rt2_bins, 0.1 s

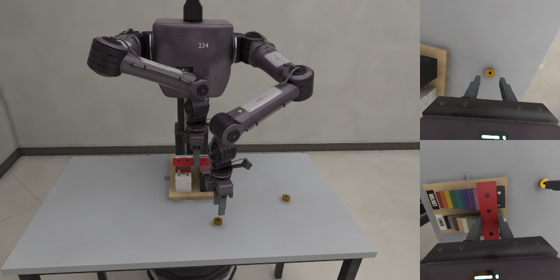R 289 4 976, 0 0 -100, 100 -1 0, 35. L 480 70 914, 0 0 -100, 99 17 0, 43. Base. Camera 1225 -47 1553, -88 9 -47, 9 100 3

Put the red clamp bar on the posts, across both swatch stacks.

0 128 128 127 128 128 128 255 128 128 128 128 128 128 155 128 128 128
